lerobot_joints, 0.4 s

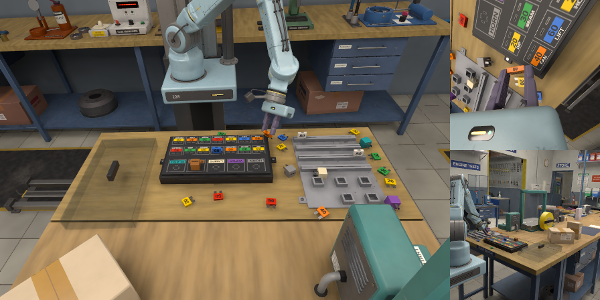R joints -58 46 -18 107 -56 33 -44, 508 298 936, 49 -29 -82, -77 -59 -25, 26. Torso joints 584. Base. Camera 1229 185 1485, -75 -3 -66, 1 100 -5
{"j1.pos": -58.1, "j2.pos": 45.9, "j3.pos": -18.3, "j4.pos": 106.7, "j5.pos": -56.0, "j6.pos": 33.4, "j7.pos": -43.9, "grip.pos": 37, "t1.pos": 584.4, "forward.pos": 0.0, "left.pos": 0.0, "turn_left.pos": 0.0}

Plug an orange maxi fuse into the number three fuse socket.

{"j1.pos": -46.8, "j2.pos": 39.6, "j3.pos": -13.1, "j4.pos": 113.7, "j5.pos": -58.6, "j6.pos": 15.9, "j7.pos": -53.4, "grip.pos": 23, "t1.pos": 584.4, "forward.pos": 0.0, "left.pos": 0.1, "turn_left.pos": 0.0}
